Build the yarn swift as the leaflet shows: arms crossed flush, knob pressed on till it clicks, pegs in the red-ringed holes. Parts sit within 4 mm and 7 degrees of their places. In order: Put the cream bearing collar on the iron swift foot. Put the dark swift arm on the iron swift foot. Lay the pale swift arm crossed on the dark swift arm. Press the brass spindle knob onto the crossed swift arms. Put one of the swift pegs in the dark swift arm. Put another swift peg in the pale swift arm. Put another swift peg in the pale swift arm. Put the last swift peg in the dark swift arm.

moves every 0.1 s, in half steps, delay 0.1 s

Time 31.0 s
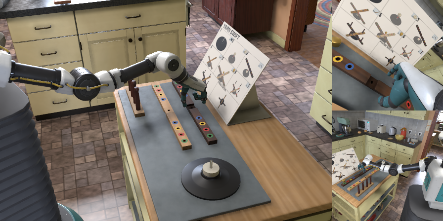C534 R519698555500600500597500526043t515507624i515587625m506543574r490540566l479539560e421653519

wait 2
Rt500499500i501501500m500500501
Rt500495501i503506501m499501514
Rt500488500i506513500m498516536
Rt500484499i506516499m499547547
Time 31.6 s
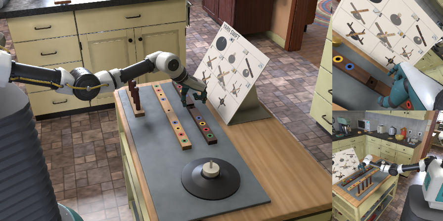C534 R519698555500600500597500526045t515506624i516588626m506543577r490540566l479539560e421653519

Rt500486498i506511499m501559536
Ri504507499m502544515
Rm502524501
hold
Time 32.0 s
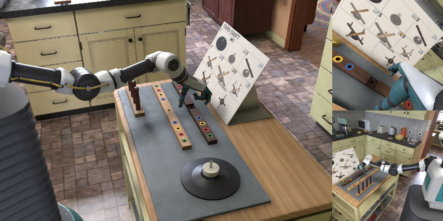C534 R519698555500600500597500526096t515489623i523605625m506598626r490540566l479539560e421653519

Rm500505500
hold
hold
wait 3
R497506500t500506502i500497501m500496500
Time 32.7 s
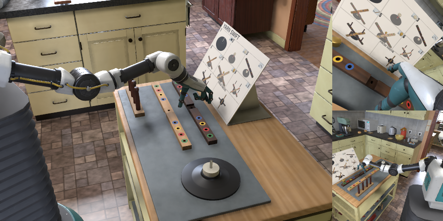C534 R519698555500600500597500526096t515488623i524604625m506607625r490540566l479539560e421653519

R496516499t500517502i500488501m500488500
R494530500t500516501m500488500
R496536499i500491499m500488500
R497534500t500507499i500492499m500488500
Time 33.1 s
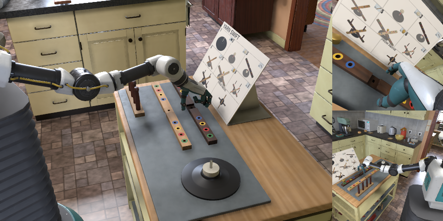C534 R519703554500600500597500526075t515504625i524592626m506595625r490540566l479539560e421653519

R497524500t500505500i500490500m500488500
R494512500t500507500i500489500m500489500
Ri500495500m500495500
Rt500504500i500497500m500497500
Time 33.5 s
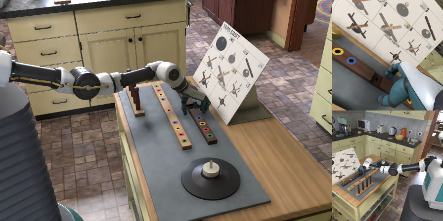C534 R519708554500600500597500526056t515510625i524581626m506582625r490540566l479539560e421652520

Rt500499500
Rt501506499i500496499m500496499r500500499l500501499
Rt500502500i500499500m500499500r499500500l500501500
Rt501510499i500495499m500495499r500500499l500500499
Rt500499500i500501500m500501500r500500501l501500501
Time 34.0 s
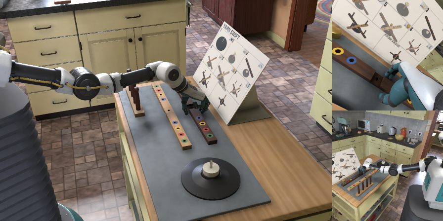C534 R519708554500600500597500526048t515515624i524578625m506578625r490540566l478539559e421653519

hold
hold
Rt500504500i500495500m500496500
Ri500495500
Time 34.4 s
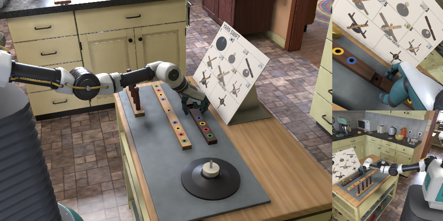C534 R519708554500600500597500526049t515515624i524578625m506579625r490540566l479539560e421653520

hold
Rt500504500i500496500m500496500
Ri500496500m500496500
Rt499503500i500496500m500496500
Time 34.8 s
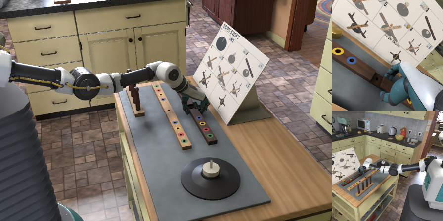C534 R519708554500600500597500526037t516521624i524572625m506573625r490540566l479539560e421653520

Rt499503500i500496500m500496500
Rt500503500i500501500m500496500
Rt500500501m500496500
Rt501510498i499495499m500496499r500500498l500500499
Rt502523493i499488497m500491496r500500497l500500497
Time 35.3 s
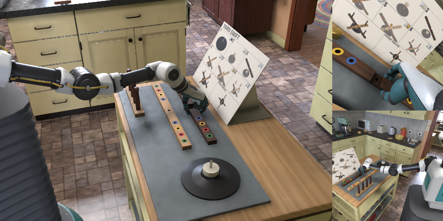C534 R519708554500600500597500526033t515522625i524571625m506569625r490540566l479539560e421653520

R496496499t503532488i498484496m499486494
R497490497503500500500t503530489r500500497l501500497
R497480497509500503500t503530489i498484496m499484494r500500497l501500498
R498460490510500501500l501500498
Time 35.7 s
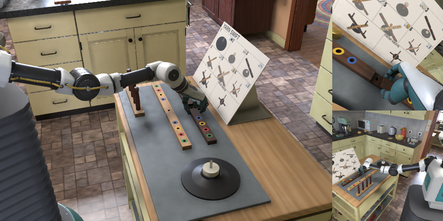C534 R519707554499600501597500526028t515526624i523569625m506569625r490540563l479539556e420653519

R499438477507500501500i499483495r500500497l500500498
R503430453
R509430423r500500497l500500498
R512442399
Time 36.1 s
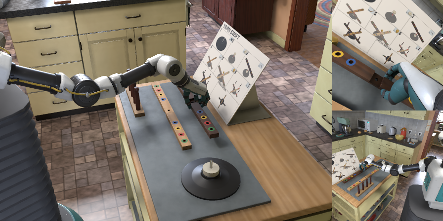C534 R520696548499600505597500526028t515525624i524568625m506569625r490540560l479539554e421656514

R513452386r500501498l500501498
R512466385
R510476384
R509482382r499501499l500501499
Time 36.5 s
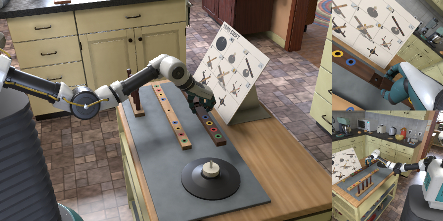C534 R523689526499600505597500526028t515525624i524568625m506568625r490541558l479540552e424659498

R509486379
R509488377
R507488378r500501499l500501499
R507488378
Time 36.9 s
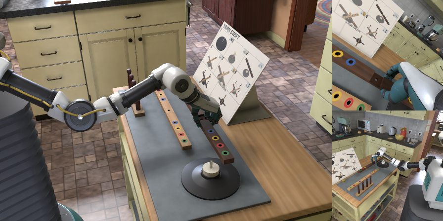C534 R525687501498600505597500526028t515525624i524568625m506568625r490541557l478541551e425658480

R507488381
R506488380
R504486381
R503486382
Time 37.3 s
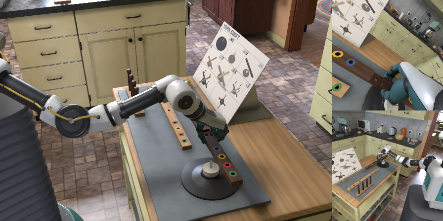C534 R527686477498600505597500526028t515525624i524568625m506568625r490542556l478542551e425652463

R502488392
R500490409
R498490435
R496492461
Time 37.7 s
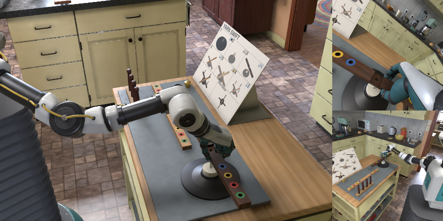C534 R528685456498600506597500526028t515525624i524568625m506568625r490542556l478542551e426645454

R494492483
hold
hold
hold
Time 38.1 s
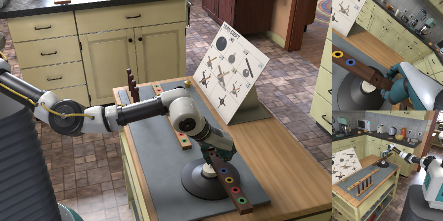C534 R528684453498600505597500526028t515525624i524568625m506568625r490542556l478542551e426643453

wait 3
R493494502
hold
hold
R493494502
hold
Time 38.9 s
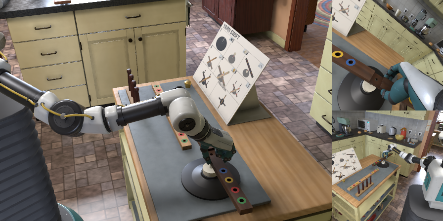C534 R528684453498600505597500526028t515525624i524568625m506568625r490542556l478542551e426643453

Rm499485495r500501500l501498502
hold
R494494500
Rl502498502
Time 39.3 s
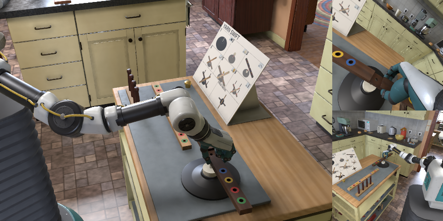C534 R528684453498600505597500526028t515525624i524568625m506569625r490543556l478540552e426643453

Rm500485494
hold
hold
hold
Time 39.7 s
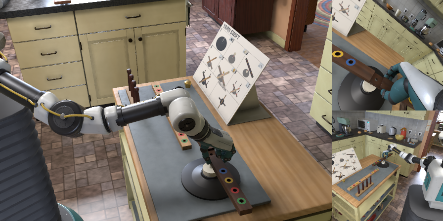C534 R528684453498600505597500526028t515525624i524568625m507569625r490543557l480539554e426643453

hold
hold
R494506500503502500500
R494516500504504501500
R493524502
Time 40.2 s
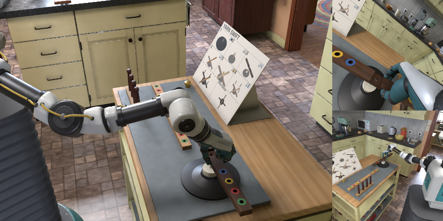C534 R528686453498600506597500525028t515525624i524568625m507569625r490543557l480539554e426643453

R493522502
R493524502
R494524500
R494524500
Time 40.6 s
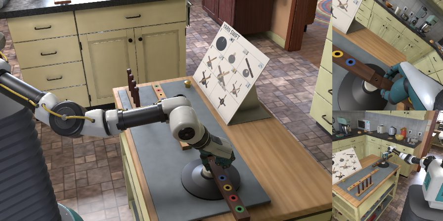C534 R528692453498600507597501524028t515525624i524568625m507569625r490543557l480539554e426645454

R494520500
R493512502
hold
hold
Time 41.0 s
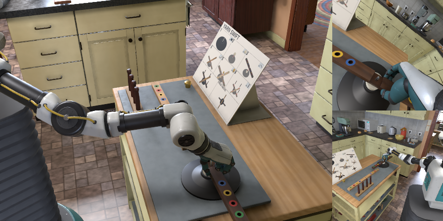C534 R528696453498600507597500524028t515525624i524568625m507568625r490543557l480539554e426646456

hold
hold
Rt501516496i499492498m500492498l500500501
Rt499500500i500499500m500499500l500500501
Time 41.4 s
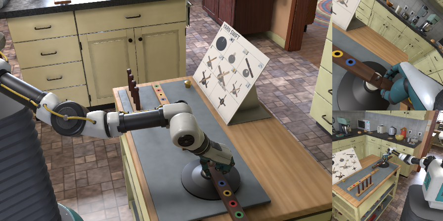C534 R528696453498600507597500524028t515525624i524568625m507568625r490543557l480539554e426646456

Rt500498500i500502500m500502500l501500500
Rt500496500i500504500m500504500l501500500
Rt500490500i500511500m500511500r500499502l500500501
Rt500490500i500510500m500511500r500498503l500500503
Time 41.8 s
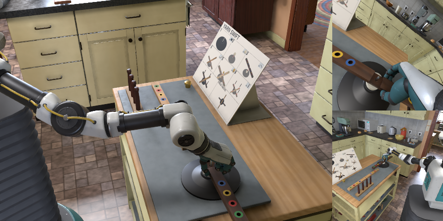C534 R528696453498600507597500524035t515522624i524571625m507572625r490543557l480539554e426646456

Rt500493500i500506500m499506500r500497504
Rt500498500r500499506l500500502
Rl500500502
Rt500501500r500500504
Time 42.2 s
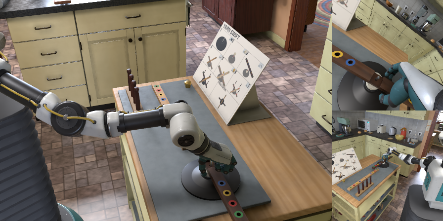C534 R528696453498600507597500524051t515513624i524579625m506580625r490540562l479538557e426646456

R494488500
R494474500r500500502l500500501
R495456506
R491444516l500501501
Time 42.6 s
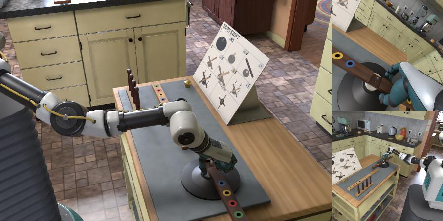C534 R528693453498600507597501524050t515514624i524579625m506580625r490540565l479538559e426645456

R487438540499500499500
R478440570499498499500
R471454599499498499500
R466472610497498500500
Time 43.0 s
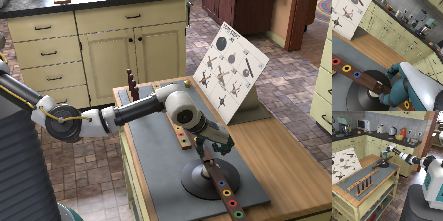C534 R526682463498600506597500525050t515514624i524579625m506580625r490541566l478539559e424646451

R461490615
R460502616499500499500
R459510617499500499500
R459512615
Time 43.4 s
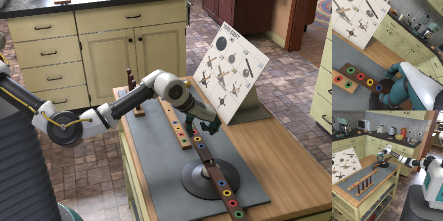C534 R519682486499600504597500525050t515514624i524579625m506580625r490541566l479539559e421654455

R457512613497498500500
R456514612
R454518613
R453522612499500499500
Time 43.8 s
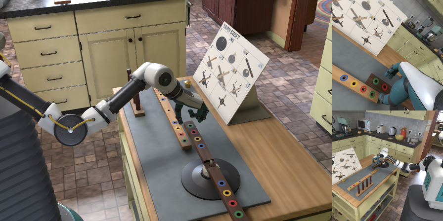C534 R511685509499600503597500526050t515514624i524579625m506580625r490541566l479539559e419665470

R454526608
R453532606497500500500
R455534601497500500500
R458534595
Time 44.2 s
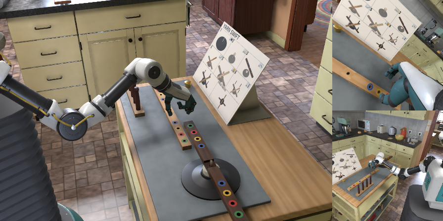C534 R502691531499600501597500525050t515514624i524579625m506580625r490541566l479539559e413673489

R464528579499498499500
R474522558
R483512533499500499500
R491504516
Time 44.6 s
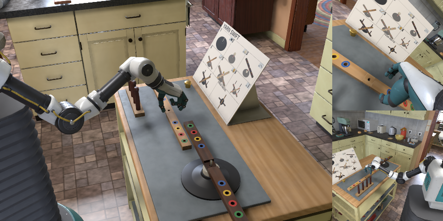C534 R496697545500600500597500526050t515514624i524579625m506580625r490541566l479539559e406677504

hold
hold
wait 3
R500496497
hold
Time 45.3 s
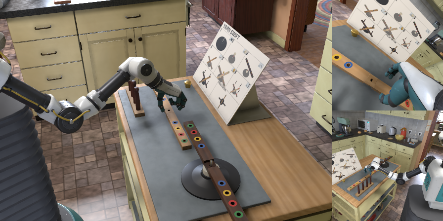C534 R495698546500600500597500526050t515514624i524579625m506580625r490541566l479539559e405677506

hold
hold
R499506501
R499518501
R499532501
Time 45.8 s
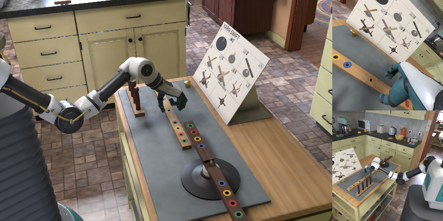C534 R496698546500600500597500526050t515514624i524579625m506580625r490541566l479539559e405677505

R499538501
R496534502
R496524502
R497512500
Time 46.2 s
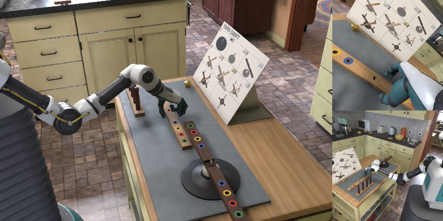C534 R496706546500600500597500526050t515514624i524579625m506580625r490541566l479539559e403678505

hold
hold
hold
Rt500505500i500495500m500495500
hold
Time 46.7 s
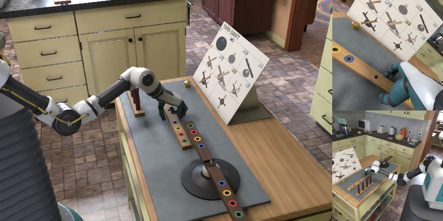C534 R496708546500600500597500526050t515514624i524579625m506580625r490541566l479539559e403679505

Rt500505500i500495500m500495500
Rt500504500i500495500m500495500
Rt500504500i500495500m500495500
Rt500504500i500495500m500495500
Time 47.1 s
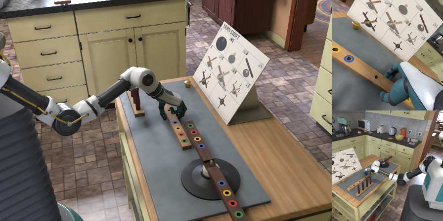C534 R496708546500600500597500526039t515519624i524574625m506574625r490541566l479539559e403679505

Rt500504500i500495500m500495500
Rt500504500i500494500m500495500
Rt500505499i499497499m500498499
Rt501518496i498492498m500493497r500500498l500500498
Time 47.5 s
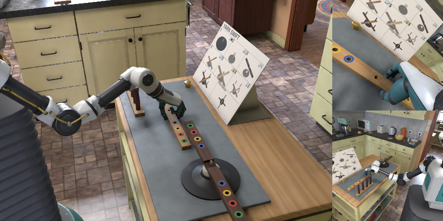C534 R496708546500600500597500526031t515522625i524568626m506569626r490541566l479539559e403679505

Rt503529491i498487496m500488495r500500497l501500497
Rt503532488i498485495m500486494
R497492500503500500500t504533488i498483495m499484494r500500497l501501497
R499484499509500503500r500500497
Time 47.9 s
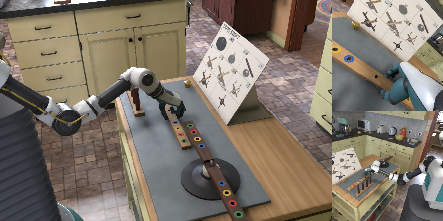C534 R496708546500600500597500526028t515525624i524568625m507568625r490541563l479539557e403679505

R496474493511504502500t503531489i498482495l500500498
R491464486510510501500r500500497l500500498
R482458475507518501500
R476456464504526501500t503532488r500501497l500501498
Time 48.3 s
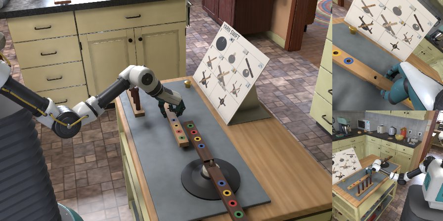C534 R495703545499600507598500521028t515525624i524568626m506568625r490540560l479540554e403679502

R473458450501534501500
R474460446500538500500
R477462440500540500500r499501498l500501499
R484464435500540500500
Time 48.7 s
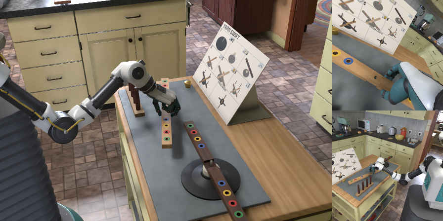C534 R490696535501600508600500498028t515525624i524568626m506568625r490541558l479541552e402682497

R490468428500540500500
R497470424500538500500
R506474415499538501500
R513478410499538501500
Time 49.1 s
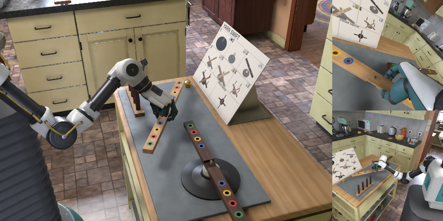C534 R489690520503600508596500471028t515525624i524568626m506568625r490542556l478542551e402682489

R521482404500540500500
R528486400500540500500
R533488397500540500500
R533488400500538500500
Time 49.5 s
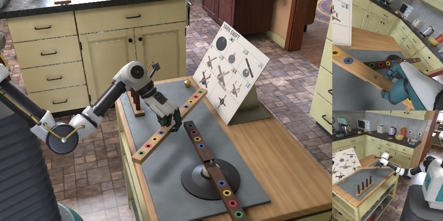C534 R494688500504600507584500446028t514525624i524568626m506568625r490542556l478542551e408677476

R534486405499538499500
R532486413499538499500
R534486420499540499500
R536486427500540500500
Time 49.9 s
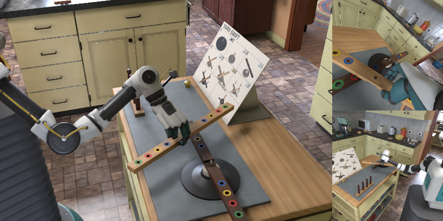C534 R501687481506600505567500425028t514525624i524568626m506568625r490542556l478542551e413670466

R539486432500538500500
R540488434499538499500
R538490439499538499500
R534490446500534497500
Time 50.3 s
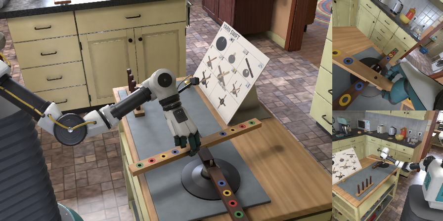C534 R510685467507600503544500410028t514525624i524568626m506568625r490542556l478542551e419663468

R528490458500528497500
R520492470499520499500
R511492483499514499500
hold
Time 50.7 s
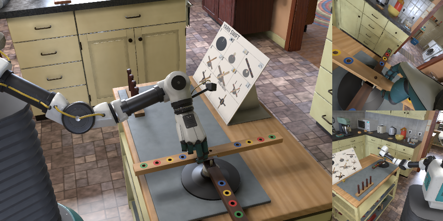C534 R516685459507600502527500404028t514525624i524568626m506568625r490542556l478542551e426656474

hold
hold
hold
hold
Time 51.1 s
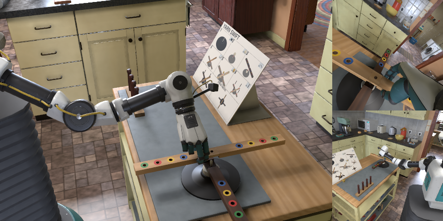C534 R516684459508600502525500403028t514525624i524568626m506568625r490542556l478542551e426655475

R494496500
hold
R494494500
hold
